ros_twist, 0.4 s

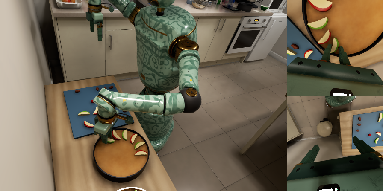R 407 -163 271, 0 0 -100, 0 100 0, 110. L 554 367 61, -1 1 -100, 78 63 0, 25. Base. Camera 730 792 704, -46 -60 -65, -85 50 14

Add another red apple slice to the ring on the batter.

right_twist: {linear: {x: 0.000, y: 0.000, z: 0.000}, angular: {x: 0.00, y: 0.00, z: 0.00}}
right_gripper: {position: 0.110}
left_twist: {linear: {x: 0.029, y: -0.091, z: 0.050}, angular: {x: -0.01, y: -0.01, z: -0.07}}
left_gripper: {position: 0.029}
cmd_vel: {linear: {x: 0.000, y: 0.000}, angular: {z: 0.000}}
